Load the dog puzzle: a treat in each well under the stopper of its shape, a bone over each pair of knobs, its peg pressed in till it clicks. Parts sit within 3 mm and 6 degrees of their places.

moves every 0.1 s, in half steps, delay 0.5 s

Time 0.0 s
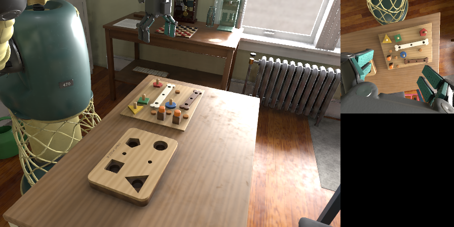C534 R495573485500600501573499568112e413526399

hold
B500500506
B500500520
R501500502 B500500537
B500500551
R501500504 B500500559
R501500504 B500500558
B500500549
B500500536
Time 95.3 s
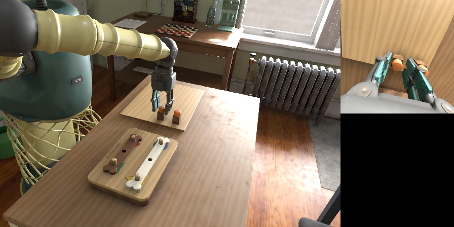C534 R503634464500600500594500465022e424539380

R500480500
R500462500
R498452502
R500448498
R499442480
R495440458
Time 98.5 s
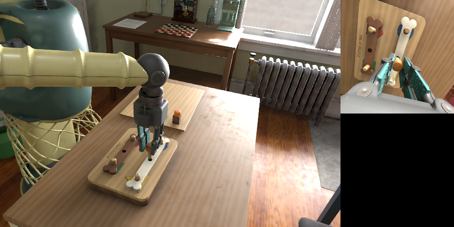C534 R496623394500600500594500465022e383550354

R500532500
R500530500
R500522500
hold
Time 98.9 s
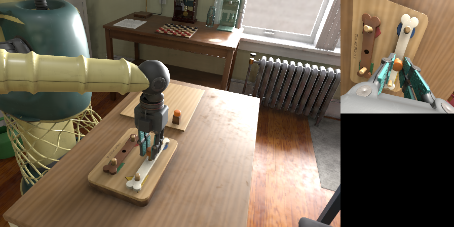C534 R496629394500600499594500465022e385552354

hold
R502502502
R502498502
hold
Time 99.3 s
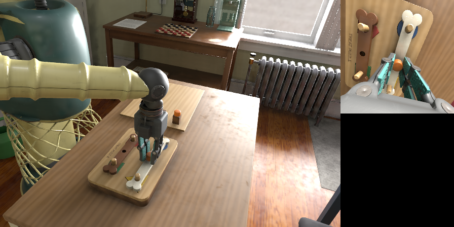C534 R496634394500600499594500465022e385553353

hold
R500496500500500500524
hold
R500498502
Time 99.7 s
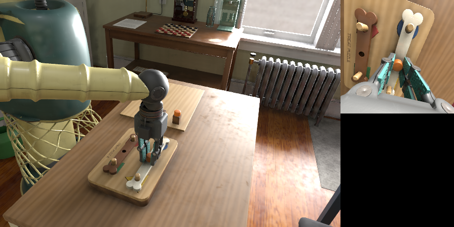C534 R496634394500600499594500465022e385553353

R500500502
R500488504e498504498
R503466510
R510456533
R522458566
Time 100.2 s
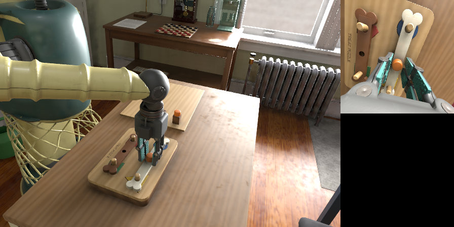C534 R496633394500600499594500465046e385553353

R531472589
R534484598
R535494602
R535498602502500500500
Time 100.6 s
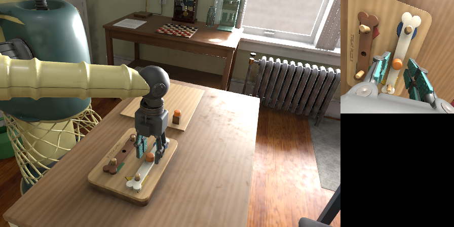C534 R496629396500600499594500465046e386551355

R535500600
R535500600
R535500600
R532500597
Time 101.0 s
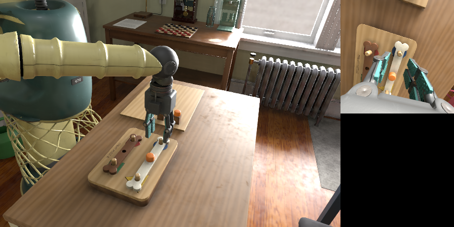C534 R504623418500600499594500465046e400545363

R529504587
R523508574
R519512552
R512516531
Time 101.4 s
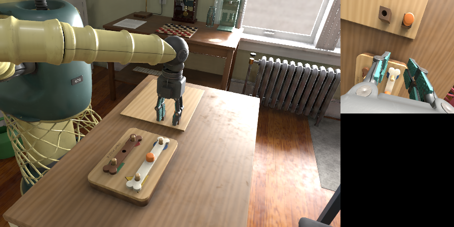C534 R512623441499600499594500465046e416541373

R504514516
hold
hold
R500500500
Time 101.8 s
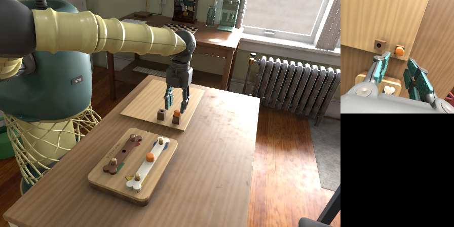C534 R518625457499600499594500465046e428540383

hold
hold
R500518498
R500534498
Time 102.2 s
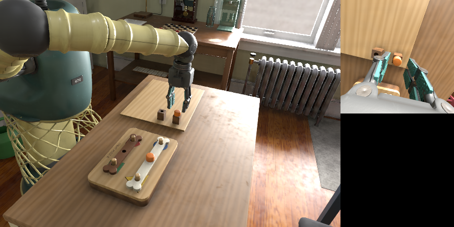C534 R518627459500600500594500465046e429541384

R500534498
R500522500
R500510500
hold
hold
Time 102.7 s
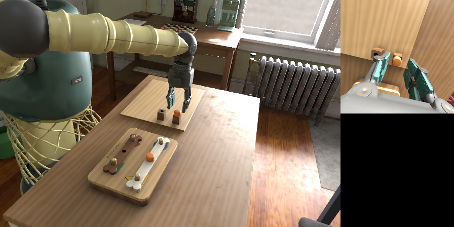C534 R518631459500600500594500465046e430542383

R500500502500500500467
hold
hold
hold
